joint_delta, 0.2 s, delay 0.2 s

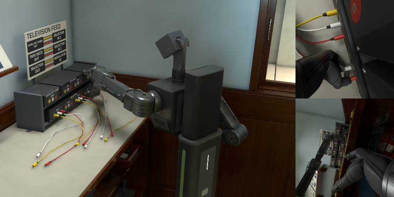R joints -49 10 7 127 131 -57 1, 245 -116 -5, 2 86 50, 98 8 -18, 81, tips 13 -11 103, 18 89 104, 4 90 105, -10 90 102, -23 87 86. L joints 98 3 -114 42 -80 59 5, 738 33 46, 77 -39 -51, 34 -42 84, 8, tips 14 -25 91, 15 -54 91, 5 -37 61, -9 -34 53, -18 -33 48. Torso joints 562. Base. Camera -1155 1343 892, 68 -64 -36, -68 -73 3

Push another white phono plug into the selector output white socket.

R500500500500500499499500t500500500i500500500m499500500r500500500l500501500 L511506486538480486535503t500502499i499498501m500500501r500500503l500500501 B500500500
